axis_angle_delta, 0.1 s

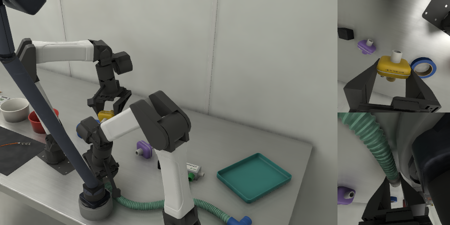R 85 54 875, 16 40 -90, -96 26 -6, 27. L 228 186 1003, 6 -12 -99, -28 95 -13, 68. Camera -454 -655 1672, 66 54 -52, 64 -77 1

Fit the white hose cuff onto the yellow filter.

right position: 0.0 0.2 0.8; rotation: 1.00 -0.02 0.00 0.5; gripper: 1.7
left position: 0.0 0.0 0.0; rotation: -0.26 -0.23 0.94 0.1; gripper: 5.8
